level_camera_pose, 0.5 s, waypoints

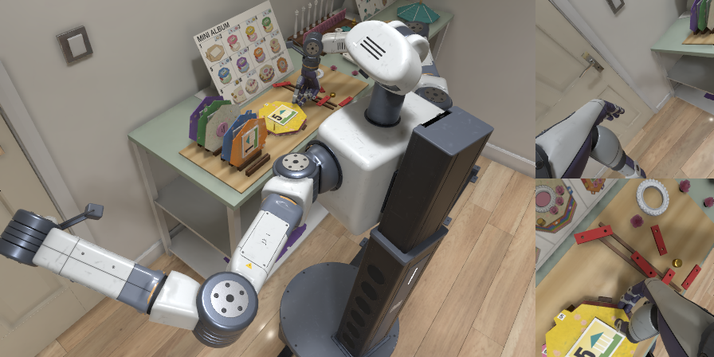R 121 879 1244, -43 73 -53, 46 69 56, 17, tips 15 31 124, 24 63 126, 6 63 125, -10 41 66, -22 39 60. L -410 702 447, 0 100 0, 58 0 -81, 96, tips 15 12 123, 21 -106 124, 4 -106 125, -13 -107 122, -28 -104 102. Base. Camera 925, 1 72 69, 100 -1 0
R530720561457573447546569556017t500500500i500500500m500500500r500500500l500500500 L397676362500600500558500419096t500500500i500500500m500500500r500500500l500500500 B500500500

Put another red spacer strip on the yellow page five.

R535711567468586461555551566017i500501499m500499500
